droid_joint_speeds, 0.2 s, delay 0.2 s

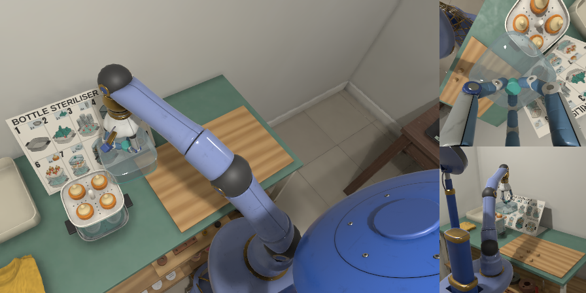R joints -44 32 -29 50 15 101 12, 506 254 331, 1 0 -100, 98 18 1, 21, tips 0 -18 145, 16 10 145, -17 10 145. Torso joints 515. Base. Camera 3 423 1111, 38 -42 -82, -57 -81 14

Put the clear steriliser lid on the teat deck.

[0.00, 0.00, 0.00, 0.00, 0.00, 0.00, 0.00, 0.95, 0.000, 0.000, 0.000, 0.000, 0.000, 0.000, 0.000, 0.000, 0.000, 0.000, -0.027, 0.157, 0.00]
